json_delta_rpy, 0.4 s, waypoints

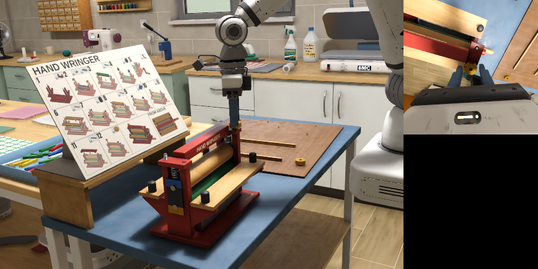R 422 326 218, 0 0 -100, 46 -89 0, 40. Base. Camera -148 1259 528, 56 -77 -30, -82 -57 -6

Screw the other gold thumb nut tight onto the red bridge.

{"arm": {"position": {"x": 0.1, "y": 0.2, "z": 37.8}, "rotation": {"roll": 0.0, "pitch": 0.0, "yaw": 0.5}}}
